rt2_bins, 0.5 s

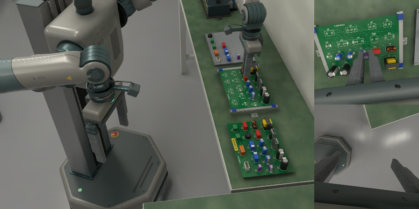R 386 -463 267, 0 0 -100, 0 -100 0, 128. L 636 156 86, -1 0 -100, -45 89 1, 12. Base. Camera 805 -1031 1039, -32 65 -69, 93 37 -7

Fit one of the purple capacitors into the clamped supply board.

0 128 128 128 128 128 128 0 166 63 123 128 128 128 255 128 128 128
